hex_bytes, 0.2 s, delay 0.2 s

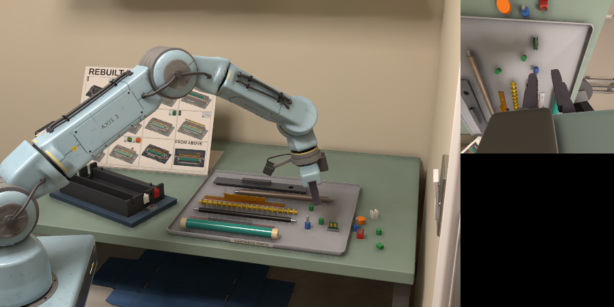R 185 656 1364, 24 97 -6, -2 -6 -100, 21. Base. Camera 1529, -1 37 93, 100 2 0

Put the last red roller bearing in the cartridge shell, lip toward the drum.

9818328E48058328E8B55800800800
